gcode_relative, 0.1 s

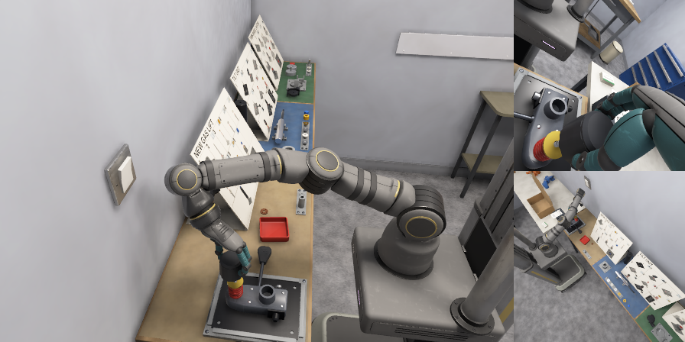R 481 171 169, -1 2 -100, -88 48 2, 47, tips 13 8 105, 20 67 106, 5 68 105. Base. Camera 371 668 807, 9 -79 -61, -99 -12 1

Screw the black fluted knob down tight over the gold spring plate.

G91 G1 X0.7 Y-0.4 Z-8.6 A0.1 B0.2 C0.3 S32.1
